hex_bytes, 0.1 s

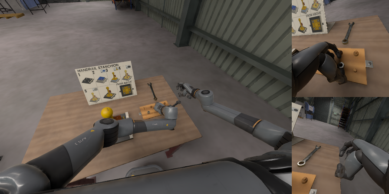R 252 557 521, -42 85 32, -2 -37 93, 12, tips 18 27 108, 26 66 109, 6 43 74, -13 40 66. L 126 659 420, 27 93 25, 75 -3 -66, 21, tips 18 -20 108, 26 -72 109, 6 -44 75, -13 -40 66. Base. Camera 1525, 0 77 64, 100 0 0

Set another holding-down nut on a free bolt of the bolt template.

800800800800800800E058008008008008008008008008008008008008007F9810800800800D1A8008008007FF810800800800800800800800800800800
